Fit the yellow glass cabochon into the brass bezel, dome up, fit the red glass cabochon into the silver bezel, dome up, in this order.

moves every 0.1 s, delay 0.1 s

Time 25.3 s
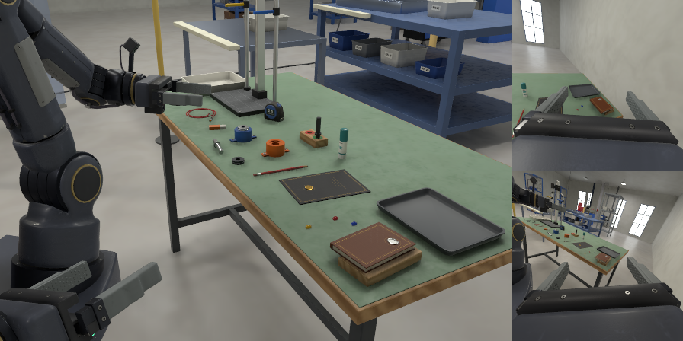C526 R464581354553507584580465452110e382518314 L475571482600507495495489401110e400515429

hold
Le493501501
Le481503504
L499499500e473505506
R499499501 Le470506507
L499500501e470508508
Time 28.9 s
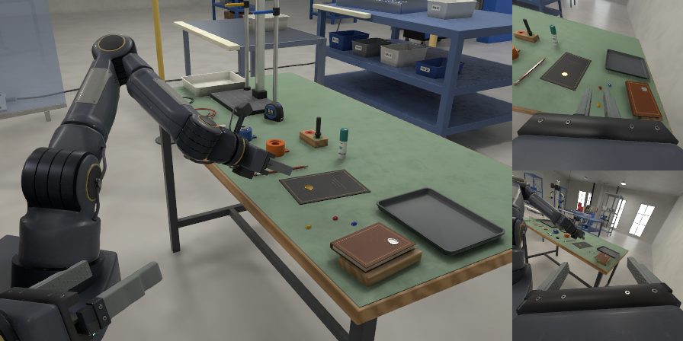C526 R464581354553507584580465452110e382518314 L519617487574552544556490418021e422560515

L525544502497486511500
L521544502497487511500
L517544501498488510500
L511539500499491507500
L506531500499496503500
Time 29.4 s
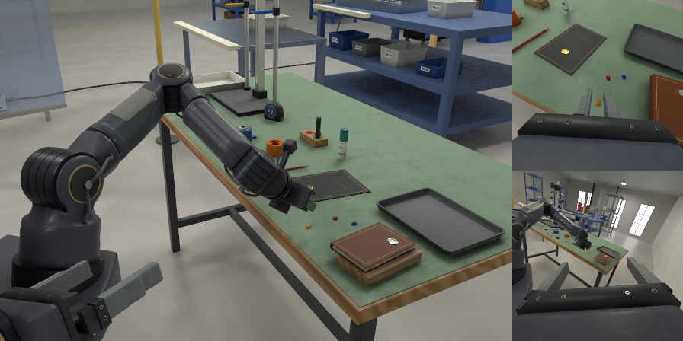C526 R464581354553507584580465452110e382518314 L531641488550566556575499434021e452575512

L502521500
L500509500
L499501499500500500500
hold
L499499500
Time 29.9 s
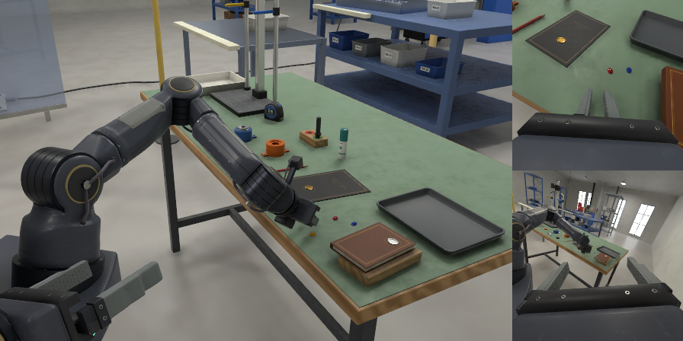C526 R464581354553507584580465452110e382518314 L532649488548567557576500436021e457582511

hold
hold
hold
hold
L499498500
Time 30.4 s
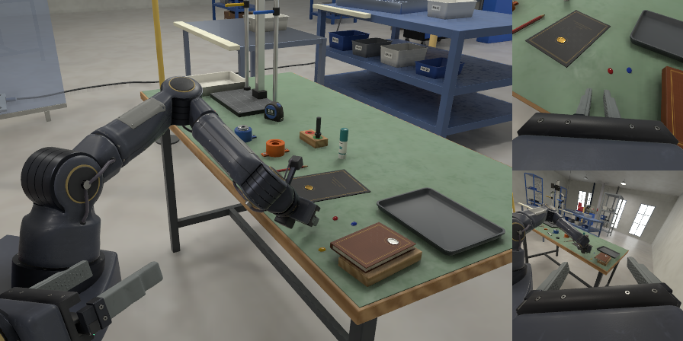C526 R464581354553507584580465452110e382518314 L532649488548567557576500436021e457582511

hold
hold
hold
L499493496500504500497
L500487491500508500500
L502486481500512500500
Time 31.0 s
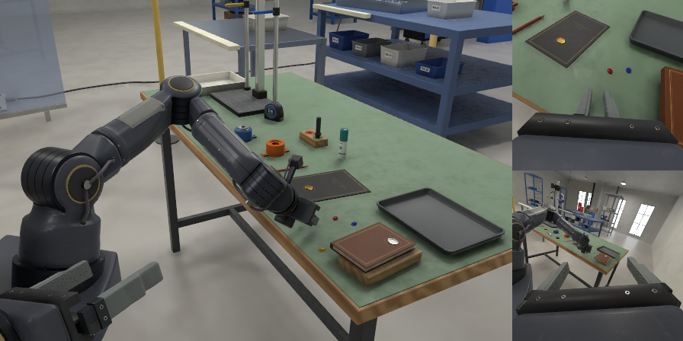C526 R464581354553507584580465452110e382518314 L532647488549567556575500434021e456581511

L504488472500516500500
L504492466500518500500
L503498466500518500500
L503504466500518499500e504501498
L503509469500517499500
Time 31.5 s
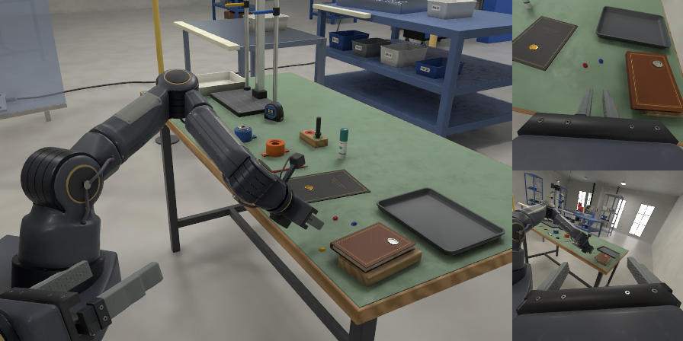C526 R464581354553507584580465452110e382518314 L534643473563567540553501415018e455578511

L502511478500512500500
L500511488499506500500
L499507495
hold
hold
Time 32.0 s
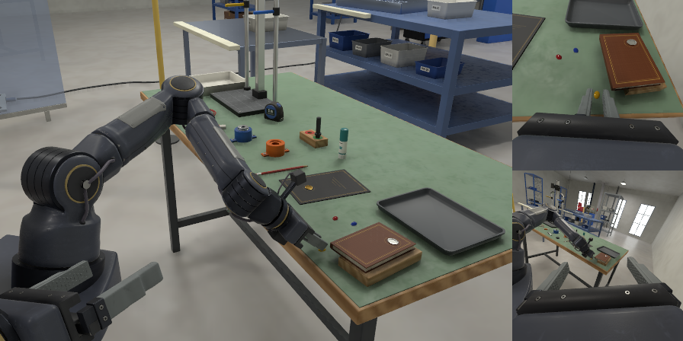C526 R464581354553507584580465452110e382518314 L536648463569567527537500407018e457582510

hold
L501502502
L502504503500501500500
L503505503
L503503502
L503502501
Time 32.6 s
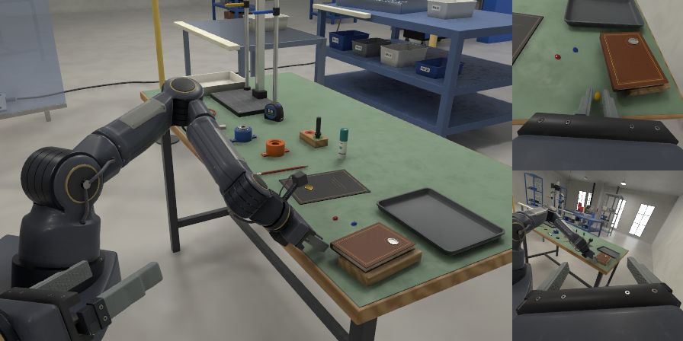C526 R464581354553507584580465452110e382518314 L537650464569567527536500407018e457583511

L502501500
L501501500
hold
L499500500
L499500500500500500497
hold
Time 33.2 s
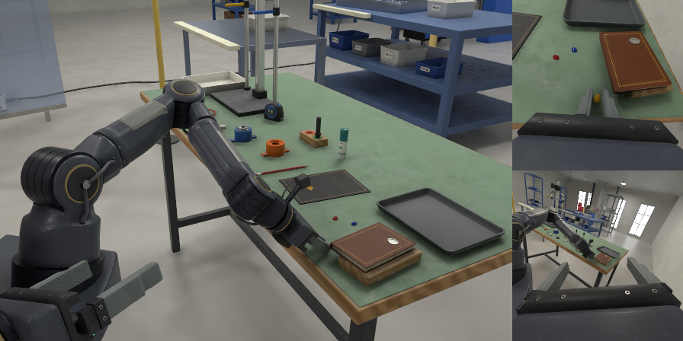C526 R464581354553507584580465452110e382518314 L538651465569567527536500407018e458584511

hold
hold
L499500499500500500497
hold
L499500499500500500497
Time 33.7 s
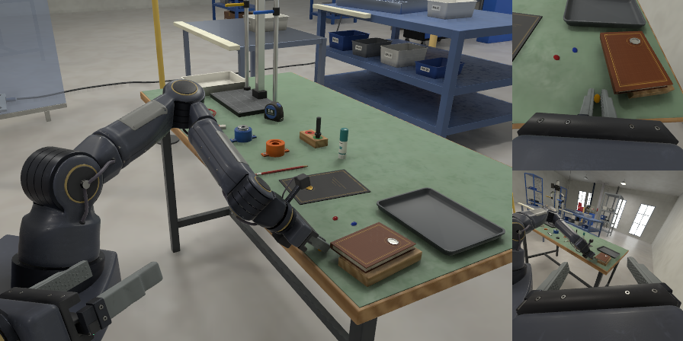C526 R464581354553507584580465452110e382518314 L538651465569567527536500407013e458584510

hold
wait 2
L497499499
L496498498
L493495497
L492491498500499500500
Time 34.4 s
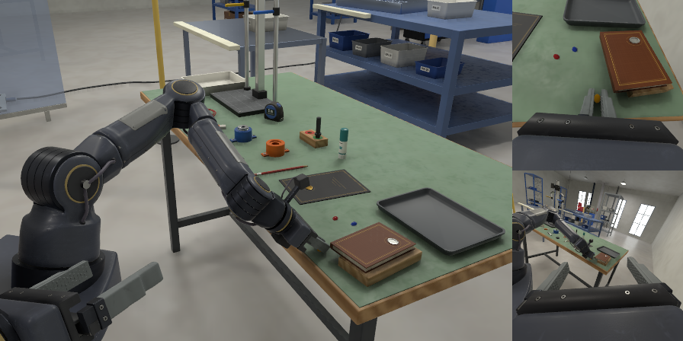C526 R464581354553507584580465452110e382518314 L537651464569567527536500407012e458584510

L494489503499496500500
L498489508498492501500
L500489516497488501500
L499490524496485502500
L499492529496483502500e495492501
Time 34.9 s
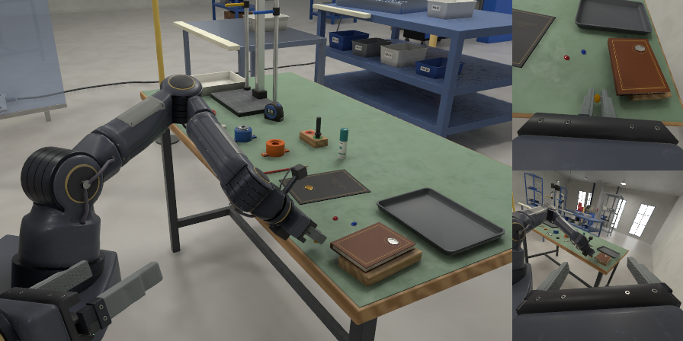C526 R464581354553507584580465452110e382518314 L536646468565569533546498411012e457581511

L499494530496482502500
L499495530496482502500
L499496530496482502500
L499497531496482502500
L499497531496482502500
